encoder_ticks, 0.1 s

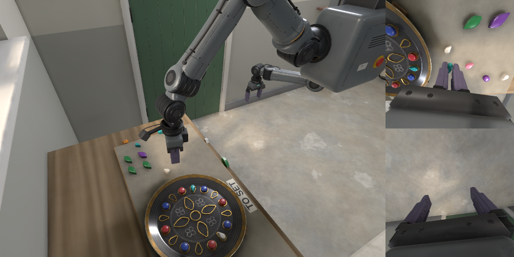R joints 21 -7 -17 66 1 -88 18, 529 -81 577, 0 0 -100, 0 100 0, 94. L joints 6 134 -93 101 -4 33 -21, 20 734 850, 0 0 -100, 96 -28 0, 13. Torso joints 292. Base. Camera -474 922 1410, 68 -36 -64, -47 -88 -1
2286,1968,1850,2794,2059,1052,2250,94,2115,3569,985,3193,2004,2423,1811,13,292,0,0,2048

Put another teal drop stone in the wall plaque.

2286,1969,1849,2793,2059,1052,2250,94,2150,3530,894,3101,2050,2470,1757,11,292,0,0,2048
